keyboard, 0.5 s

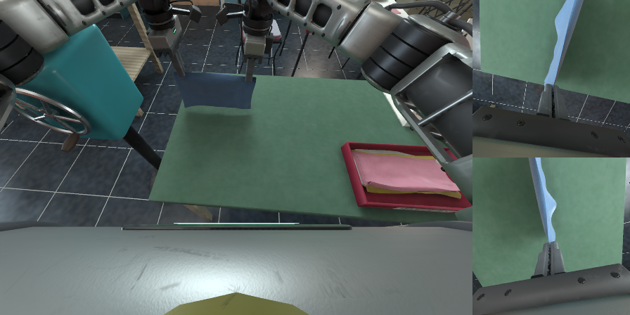R 39 309 446, -7 100 0, 7 0 100, 2. L -173 309 471, 7 100 -1, -7 0 -100, 2. Base. Head 0 62. Camera 461, 0 88 47, 100 0 0

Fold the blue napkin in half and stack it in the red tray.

R> a2 r38 s23 L> a1 r38 s23
